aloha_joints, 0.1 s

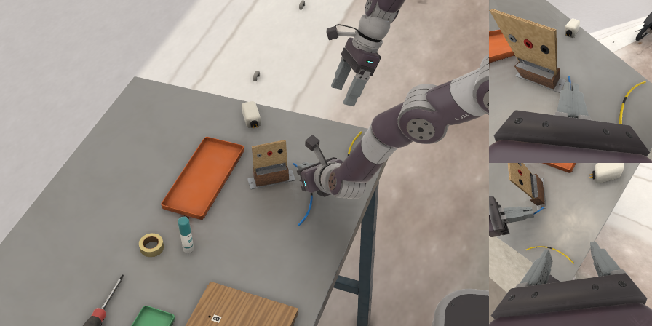R joints 15 25 51 77 66 26 79, 507 -215 925, 34 33 -88, 46 -87 -15, 74. L joints -10 54 63 38 120 40 24, 575 -25 838, 52 -65 -55, -79 -61 -3, 3. Torso joints 777. Camera 331 1307 2204, 20 -68 -70, -98 -21 -7
[-0.169, 0.944, 1.093, 0.659, 2.101, 0.701, 0.422, 0.03, 0.260, 0.434, 0.892, 1.348, 1.156, 0.460, 1.376, 0.79, 0.777]

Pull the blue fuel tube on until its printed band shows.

[-0.093, 0.846, 1.163, 0.702, 2.054, 0.780, 0.342, 0.00, 0.197, 0.387, 0.991, 1.324, 1.463, 0.455, 1.444, 0.74, 0.777]
